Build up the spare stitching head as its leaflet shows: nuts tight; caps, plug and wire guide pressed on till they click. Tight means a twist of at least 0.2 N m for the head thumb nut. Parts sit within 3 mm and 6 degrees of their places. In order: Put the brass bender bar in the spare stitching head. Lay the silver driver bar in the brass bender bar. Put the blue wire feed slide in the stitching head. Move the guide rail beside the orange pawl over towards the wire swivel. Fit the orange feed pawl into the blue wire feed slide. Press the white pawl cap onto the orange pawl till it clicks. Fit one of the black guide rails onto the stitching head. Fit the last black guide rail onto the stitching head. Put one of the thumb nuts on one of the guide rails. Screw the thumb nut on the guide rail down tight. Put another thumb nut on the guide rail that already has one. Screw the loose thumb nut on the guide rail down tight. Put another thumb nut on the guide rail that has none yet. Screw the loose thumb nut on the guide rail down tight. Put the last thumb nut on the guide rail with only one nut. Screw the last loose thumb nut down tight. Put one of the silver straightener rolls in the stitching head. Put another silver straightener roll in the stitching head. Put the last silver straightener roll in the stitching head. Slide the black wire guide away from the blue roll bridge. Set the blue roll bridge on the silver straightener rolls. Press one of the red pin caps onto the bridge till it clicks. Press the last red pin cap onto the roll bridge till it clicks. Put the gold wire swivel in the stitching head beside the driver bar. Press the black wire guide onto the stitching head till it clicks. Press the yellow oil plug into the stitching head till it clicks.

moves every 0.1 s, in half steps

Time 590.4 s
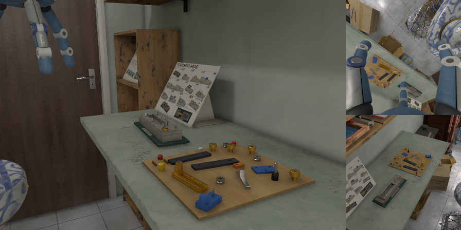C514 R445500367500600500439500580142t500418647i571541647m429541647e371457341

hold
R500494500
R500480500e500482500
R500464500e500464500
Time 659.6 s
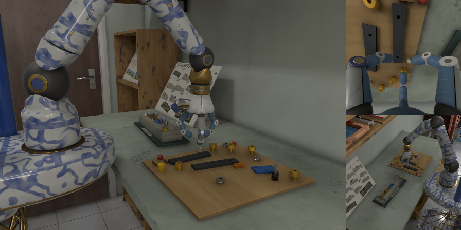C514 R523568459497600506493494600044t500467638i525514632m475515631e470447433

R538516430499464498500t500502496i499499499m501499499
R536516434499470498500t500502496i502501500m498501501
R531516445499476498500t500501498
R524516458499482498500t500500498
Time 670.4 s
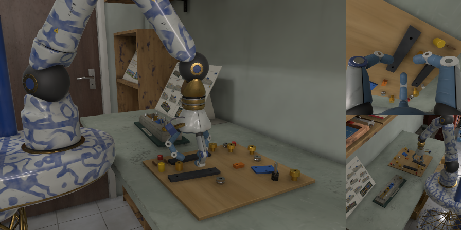C514 R516571427500600505469495595046t500469632i527515633m473516633e464444416

hold
Rt500498502i502501502m498501502
Rt500488510i511507510m489506510
Rt500470515i527516515m473515515
Rt500459512i536521512m464521512
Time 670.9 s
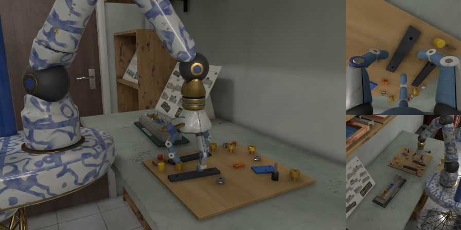C514 R516571427500600505469495595084t500450645i543525646m457525645e464444416

Rt500466506i533519505m467519505
Rt500478500i521512499m479512499
Rt500489498
hold
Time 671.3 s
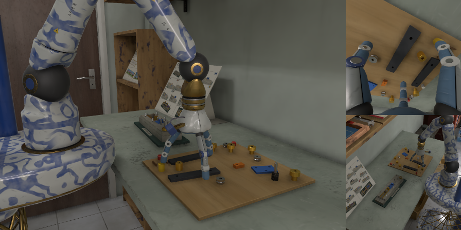C514 R516571427500600505469495595142t500420647i570541647m430541647e464444416

Rt500497499
R500498500t500509500i496497500m505497500
R500494500t500514500i491495500m510494500
R502488499i490494500m510494500
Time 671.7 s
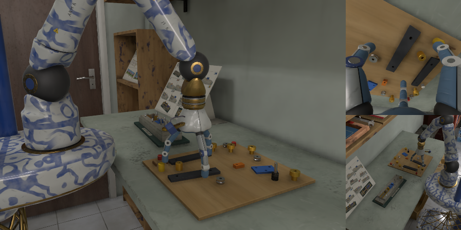C514 R516570427500600505469495595129t500429647i564537647m437537647e464444416

R503486500t500508500i491495500m509494500
R507486502500502500500t500505500i491495499m510494500
R516490505500504500500t500504500i491495499m510494500
R523494508500506500500t500505500i491495500m510495500
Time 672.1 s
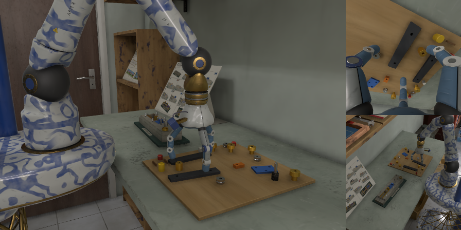C514 R518567427500600505471495595107t500436647i553531646m448530647e463443417

R529496509498508501500t500506500i490494500m510495500
R532498509498510501500t500507500i489494500m510494500
R536498511497512500500t500508500i490494500m510494500
R536500511499514498500t500508500i490494500m510494500
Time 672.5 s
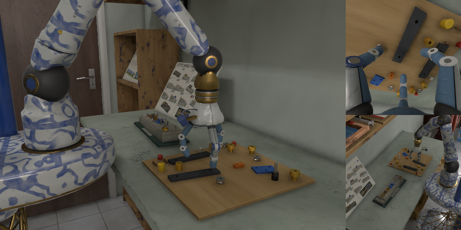C514 R525567429500600504478496598084t500445647i542524647m459523647e467446418

R535500514500514500500t500508500i490494500m510494500
R537500513498516501500t500508500i490494500m511494500
R537502513497516500500t500509500i489494500m511494500
R537502513499516498500t500512500i489494500m511494500
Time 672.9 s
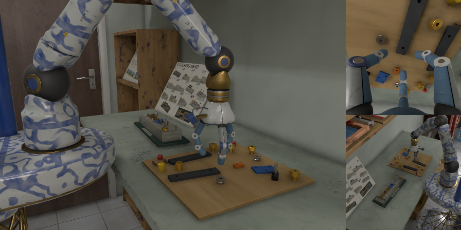C514 R533568432499600503490497599059t500455647i530517647m471517647e472449421

R536502511499516498500t500512500i489494500m510494500
R536502511497516500500t500512500i495497500m505497500
R536502511498516501500t500512500i495497500m504498500
R536502511498514501500t500509500i499499500
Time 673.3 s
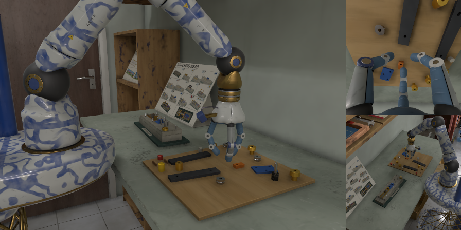C514 R540568434499600502502498600037t500470647i522513647m479513647e477453423

R533502511499512498500t500506498i489494496m510494496
R530502510499512498500t500502500i499499500m501499500
R526502508499510498500t500504499i496498498m504498498
R522502506500508500500t500511497i490494495m510494495
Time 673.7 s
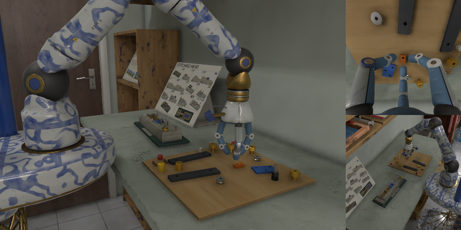C514 R546569436499600501509499600027t500475646i518510645m483510645e481456425

R519502506500506500500t500502500i502501501m497502501
R514502505500504500500t500499501
R512502506499504498500
R511502504
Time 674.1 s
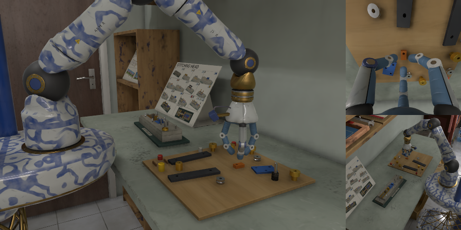C514 R549569438499600501513500599029t500477646i519511646m481511646e484459426

R510502503500502500500
R507502500
R506504501
hold
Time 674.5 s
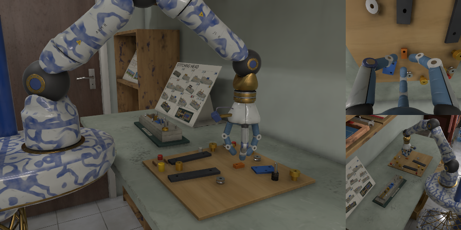C514 R551570438499600501514500599030t500477646i520511646m480512647e485460427

R501502502
R500502500
R500504500
hold
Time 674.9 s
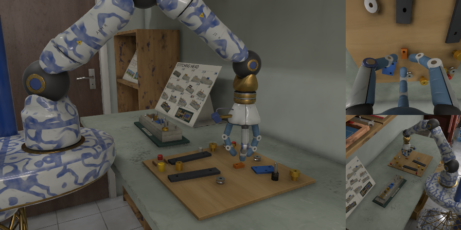C514 R551571438499600501514500599030t500477646i520511646m480512647e485460427

hold
hold
R498508501
R497518502
R497524502
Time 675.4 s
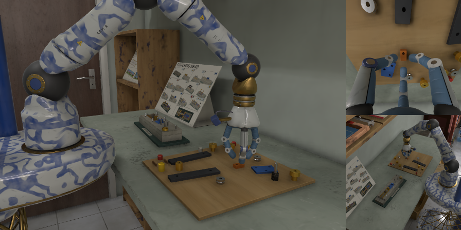C514 R551573438499600501514500599030t500477646i520511646m480512647e486461427

R498526501
R500522500
R502516499t500502500i498499500m502498500
R500510500t500505500i496498500m504497500
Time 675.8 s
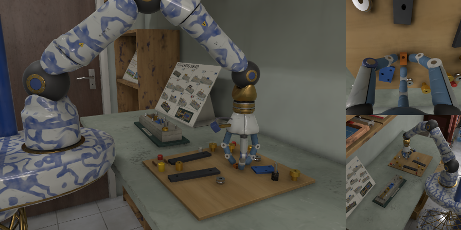C514 R551578438499600501514500599028t500477646i519511647m481511647e488463427

R500506500
R500504500t500505500i496498500m505498500
Rt500505500i496498500m505498500
Ri496498500m504498500
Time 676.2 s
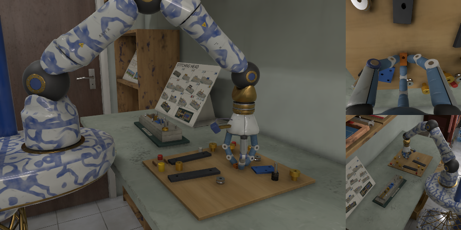C514 R551578438499600501514499599018t500483647i515509647m485509647e488464427

Rt500499500i500499500m504498500
Rt500502499i498498499m502499499
Rt500506497i493495496m507496496
Rt500511495i487493493m511493493
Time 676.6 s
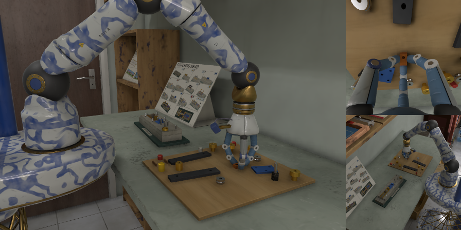C514 R551578438499600501514499599015t500484646i514509646m487507646e488464427

Rt500512495i486492492m513493493
Rm512493494
Ri489490493m509495495
R498500501t500509496m507496496
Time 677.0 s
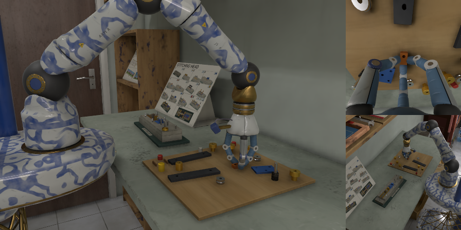C514 R551578438499600500514500599011t500485646i512509645m490505645e488464427

R498492501
R498482504500502500500t500508496i492490495m505497497
R491468514500506500500t500507497i494491496m503499499
R478460531499512498500
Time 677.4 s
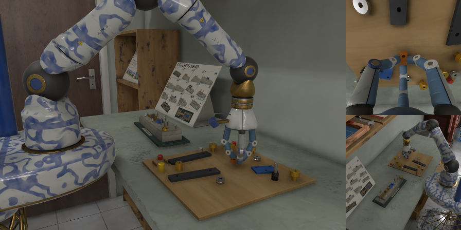C514 R549573440499600500517500599012t500485646i513509646m490506645e486461428

R460462557499522498500i494490496
R447470579498532501500
R439476590498538501500
R438480591500542500500t500509495i491489493m505497497
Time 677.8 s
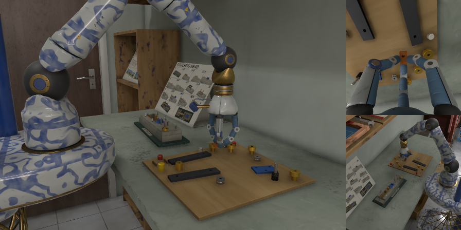C514 R538567457500600499540501592012t500485646i514508646m490506645e478453437

R438482591500546500500t500511495i489489493m506496497
R438484591500550500500i489488492m506496496
R439482592499552498500t500511495
R439482592499552498500m505497497
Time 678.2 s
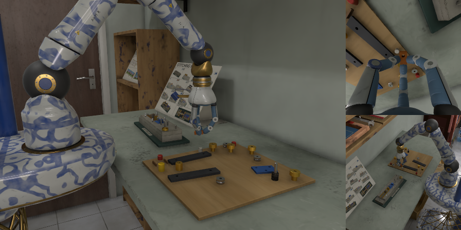C514 R525563476501600498570501571011t500485646i513508646m491505644e469448448

R438482591500552500500
R438482591500554500500
R438482591499554498500
R438482591499552498500
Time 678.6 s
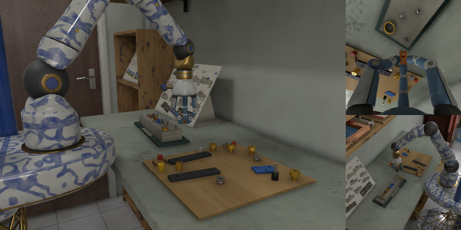C514 R511560496501600496592501539011t500485646i513508646m491505644e460446459

R438482591500550497500t501512494i489487492m504497498
R439482590500548497500
R439484592500546497500
R439486590500544500500
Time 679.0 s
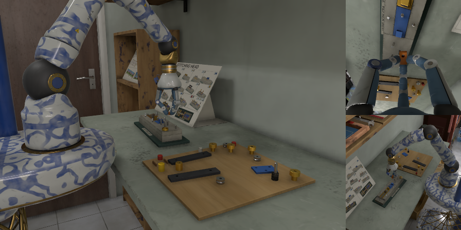C514 R498556516502600495600499505011t500485646i513508646m491505645e452446468

R443492584502536499500t501511494i490487492m503498498
R451500571502528499500
R466512548502520499500
R482520526500510500500
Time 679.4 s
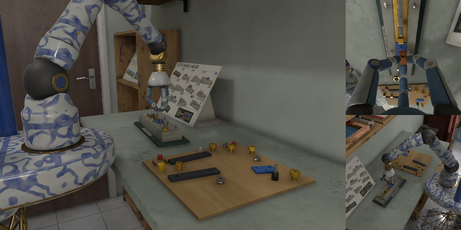C514 R489557529502600495599498486011t500485646i513508646m491505644e448449475

R494520509500504500500
R500514503t501511494m502498499
hold
hold
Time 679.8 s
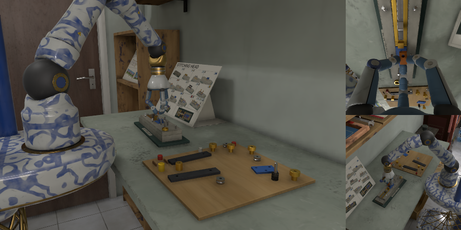C514 R489560529501600495599498485012t500485646i513508646m490505645e448451478

hold
R499504496507500502500
R498508491512502506500
R498508487513502508500
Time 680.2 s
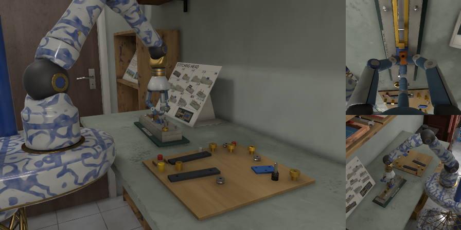C514 R488561528499600500599501484012t500485646i513508646m490505645e449450476

R499506488513502508500
R498506494
R499508498
R500510500
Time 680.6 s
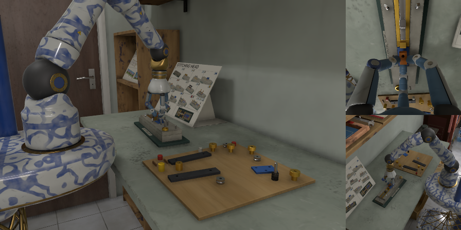C514 R488563527496600505599505484012t500485646i513508646m490505645e451449473

R500510500t501512495m501498500
R499506498
hold
R500502500
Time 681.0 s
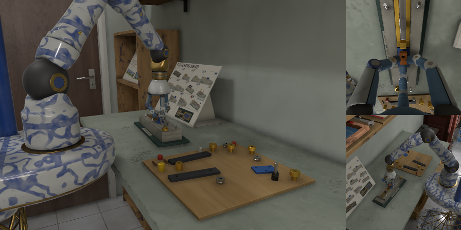C514 R488564527496600505599505483012t500485646i513508645m490505646e451449474

hold
Rt501509496i492492495m502499499
R500504500t500503499i497497499m501500500
R500506500t500499500i501500500m499500500
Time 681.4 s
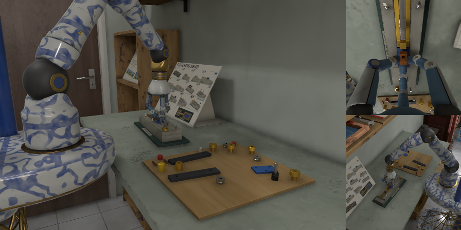C514 R488564527496600505599505483012t500484646i513509646m490506646e451449474

R500504500i502500500m499501500
R500502500t500498500i502500500m497501500
R500500500t500498500i502500500m496502501
Rt500497500i503501500m495503501
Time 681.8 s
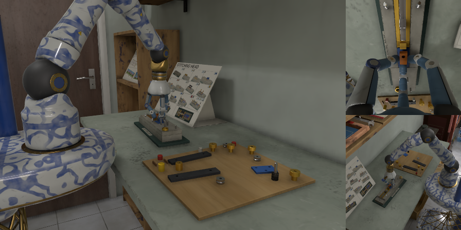C514 R488564527496600505599505484016t500482646i515509646m489506645e451449474

Rm495503501
Ri501500500m494503502
Ri499500500m494503502
Rm494503502
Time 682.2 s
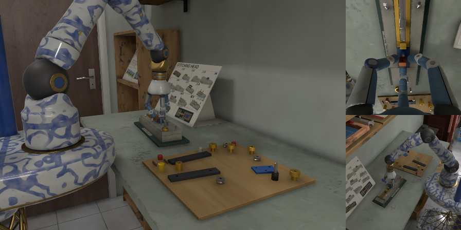C514 R488564527496600505599505484020t500480646i516510646m487507645e451449474

hold
Rt500501500i500499500
R502498499t500498500i503501500m490507503
R502496499t500499500i501500500
R500496497t500497500i504502500m488508503
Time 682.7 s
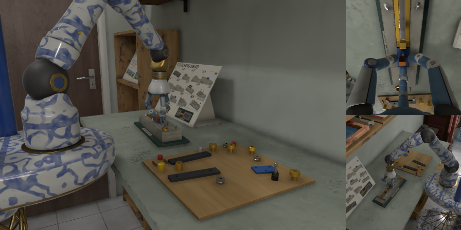C514 R488563527496600505599504484025t500479646i517510646m482510646e451449473

Ri503501501m489507503
R500500500t500498500m491506502
hold
Rm495503502
Rm497502502
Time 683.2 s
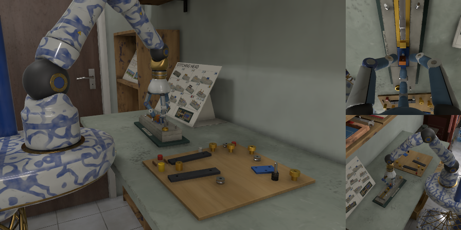C514 R488563527496600505599504484034t500477646i520511647m476514647e451449473

Rm498501502
R499504498497498500500
R496508498494496495500m499501501
R496508501494498495500m499500501
R496508501i499500500
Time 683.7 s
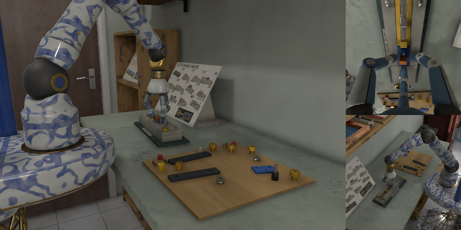C514 R488563527499600501599501485032t500477646i520511647m478514647e450449475

Rt500505500i495498500m504497500
Rm504496500
Ri495497500m504496500
Rt500505500i495497500m504496500
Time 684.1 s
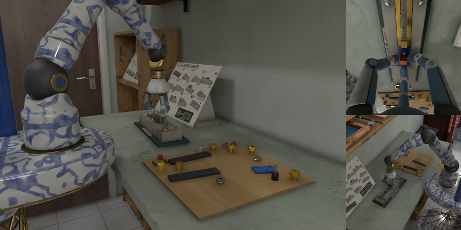C514 R488563527499600500599501485024t500481646i516509647m481512646e449449475

Rt500505500i495497500m503497500
Ri495497499m503497500
Rt500499500i500499500m503498501
Rm503498501
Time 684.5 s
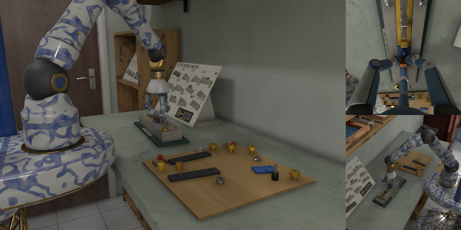C514 R488563527499600500599501485015t500485647i512507647m484509646e449449475

Ri502501500m503498501
Rm503498501
Rm503498501
Rm503498501
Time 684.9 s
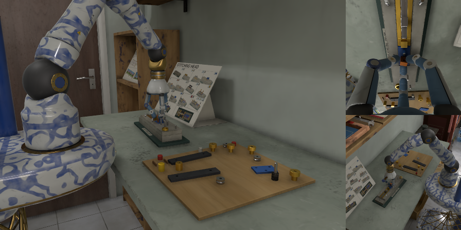C514 R488563527499600501599501485015t500482647i514508647m488507646e449449475

Rm501499500
Rt500504498i495497497m502499498
Rt500507497i490495495m506497496
Rt500509496i488493494m509495495
